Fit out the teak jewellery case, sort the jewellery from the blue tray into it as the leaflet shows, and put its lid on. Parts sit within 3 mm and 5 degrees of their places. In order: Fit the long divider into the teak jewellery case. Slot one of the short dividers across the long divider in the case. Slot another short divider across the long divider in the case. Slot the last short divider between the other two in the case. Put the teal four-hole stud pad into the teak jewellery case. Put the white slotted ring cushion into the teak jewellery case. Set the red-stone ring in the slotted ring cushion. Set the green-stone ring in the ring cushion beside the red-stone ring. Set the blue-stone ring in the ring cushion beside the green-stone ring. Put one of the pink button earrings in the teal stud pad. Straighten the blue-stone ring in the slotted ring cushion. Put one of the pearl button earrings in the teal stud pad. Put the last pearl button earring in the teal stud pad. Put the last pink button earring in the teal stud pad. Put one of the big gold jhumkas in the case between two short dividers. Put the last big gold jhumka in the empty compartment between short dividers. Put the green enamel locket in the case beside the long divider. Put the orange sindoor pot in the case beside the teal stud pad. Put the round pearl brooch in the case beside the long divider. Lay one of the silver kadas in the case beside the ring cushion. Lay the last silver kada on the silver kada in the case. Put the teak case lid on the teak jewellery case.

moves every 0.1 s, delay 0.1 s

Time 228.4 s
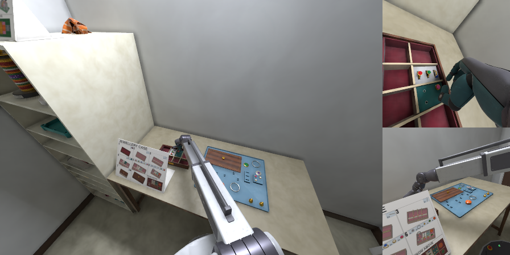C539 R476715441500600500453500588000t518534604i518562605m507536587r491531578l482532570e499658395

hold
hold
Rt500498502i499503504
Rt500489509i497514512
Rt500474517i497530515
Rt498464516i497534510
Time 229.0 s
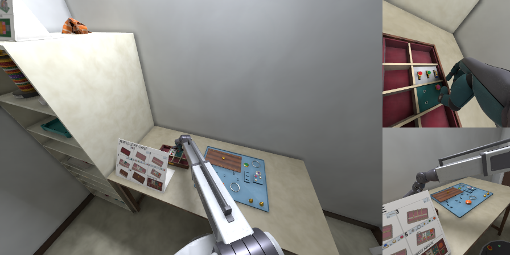C539 R476715440500600499453500588005t518531607i517566610m507536587r491531578l482532570e498658395

Rt500470509i500528502
Rt500480501
Rt499490499
hold
Rt498501500i500499500
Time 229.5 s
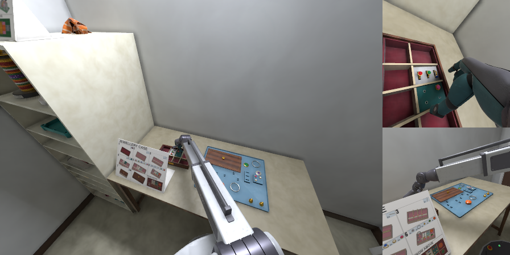C539 R476715440500600500453500588064t517491622i516603619m507536587r491531578l482532570e498658395

R499495501499497499500t499506500i500496501
R498489502499492499500t500510500i500493502
R495489504498486499500t500511500i500491503
R493492505497481498500t500511500
R491496506497476497500t499511500i499494501
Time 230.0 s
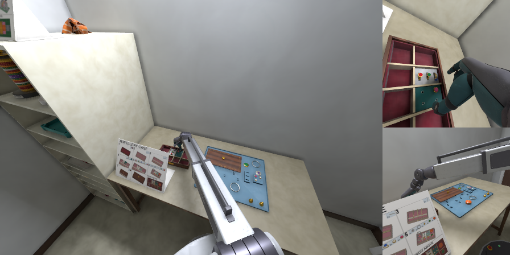C539 R474712441502600497440503580050t516501622i516595621m507536587r491531578l482532570e499655398

R490499506497473497500t499511500i499494501
R489500506497472496500i500492501
R489501506497472496500t500506500i500493501
R491507505497476497500t500504500i500491501
R494514504498482498500t500504500i500490501
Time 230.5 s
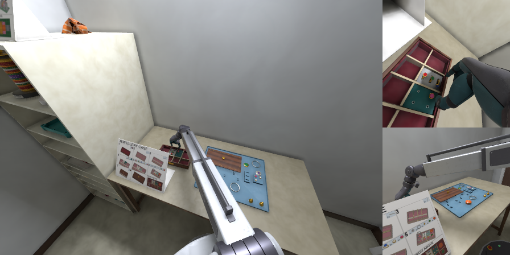C539 R469712444511599496410512542032t515514622i515585623m507536587r491531578l482532570e496653413

R497514503499490499500t500504500i500489500
R499510501500496499500t500504500i500490500
R500505500500499500500t500505500i500494500
Rt500506500i500494500
Rt500506500i500493500
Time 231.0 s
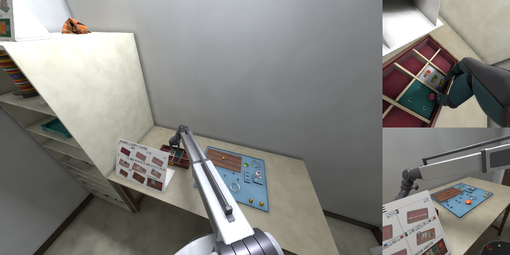C539 R467717445513599496405514529018t515520622i515571623m507536587r491531578l482532570e494657419

Rt500508500i500492499
hold
Rt500505500
Rt500505500i500499500
Rt501504499m500500499r500500499
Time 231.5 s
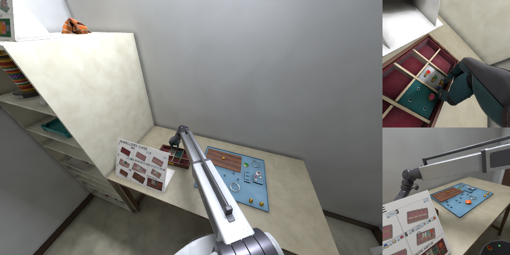C539 R467717445513599496405514529005t515529622i516563622m507536587r491531578l482532570e494657419

Rt500501500i499504501m500501500
Rt500501500i500501500
Rt500502499i500497499
R501504501t500501500i500501500
R502508502i500500501
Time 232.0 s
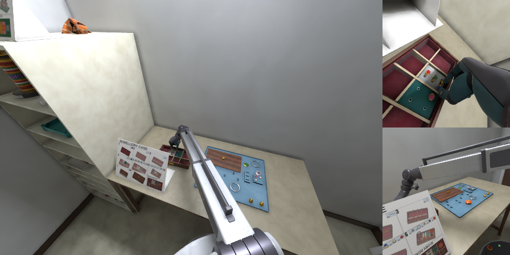C539 R467717445513599496405514529002t515533622i516562622m507537587r491531578l482532570e494657419

R502508502i500502501
R501505501
Rt500501500i500501500
Rt500499500i500498500
Rt500499500
Rt500499500
hold
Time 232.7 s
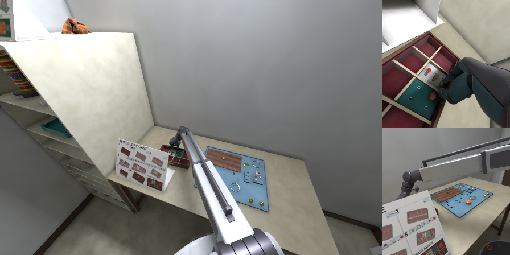C539 R468720445513599496405514529003t515532622i516563622m507537587r491531578l482532570e494660419

R501501500t500501500
R501502500
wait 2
R500501501
R499501501
R499501501
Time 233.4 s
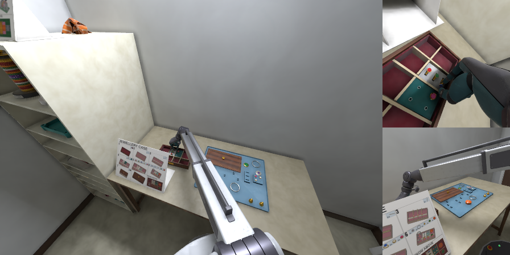C539 R468720445513599496405514529002t515533622i516562622m507537587r491531578l482532570e494660420

R498501501
R498501501i500501500
R498502501
hold
R499501501
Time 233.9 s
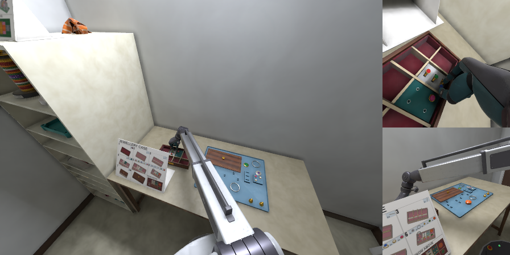C539 R466721446513599496405514529002t515533622i516562622m507537587r491531578l482532570e493661420

R499501501
R498501501
Ri500501500
R499501500
R499502501
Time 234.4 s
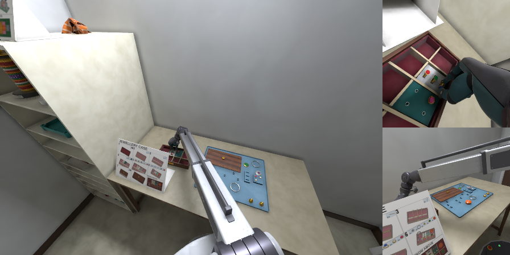C539 R465721446513599496405514529002t515533622i516563622m507537587r491531578l482532570e492661420

R499501501
R499501501
hold
hold
hold
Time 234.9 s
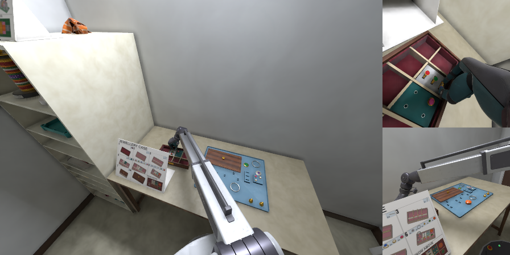C539 R465722446513599496405514529002t515533622i516563622m507537587r491531578l482532570e492661420

R500500501499500498500
R500500501499500496500
R500500501499500495500
R500500500498500495500
R499501500i500499500
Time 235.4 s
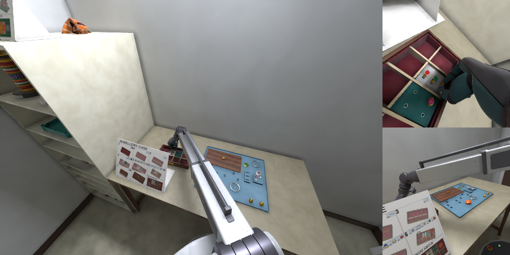C539 R465722446517598495406518529002t515533622i516563622m507537587r491531578l482532570e489661421

R499501501499500498500
R500501501500500497500
R500501500500500497500
R500502500
R500502501
